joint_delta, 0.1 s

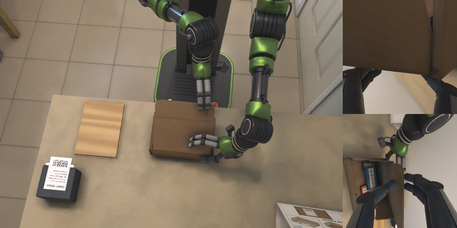R joints -39 2 115 -9 -100 25, 523 44 232, 84 16 -52, 51 10 85, 15, tips 0 -16 146, 12 17 146, -12 15 147. L joints -1 23 64 22 -71 -100, 642 46 106, 9 -88 -47, 29 48 -83, 79, tips 0 49 145, 12 -47 146, -12 -47 146. Torso joints 781. Base. Camera 947 14 1193, -37 -7 -93, -13 99 -2

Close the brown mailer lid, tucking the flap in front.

R500500500500500500492t500505500i500496500m500495500 Lt500500500i500500500m500500500 B500500500
